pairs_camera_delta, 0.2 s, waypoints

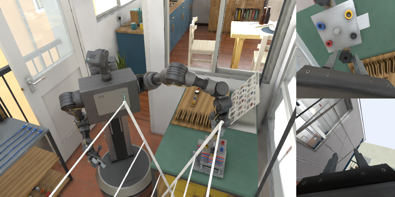R -300 408 1295, 41 -5 -91, -77 -55 -32, 50. L 402 193 1210, 6 80 59, -60 -45 67, 47. Base. Camera 1862, -6 -80 -59

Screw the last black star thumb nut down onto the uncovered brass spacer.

R: position x=+0 y=+0 z=+0 | L: position x=+0 y=+0 z=+0 rotation rx=-1.6 ry=-20.5 rz=-15.1 | base forward=+0 left=+0 turn_left=+0.0
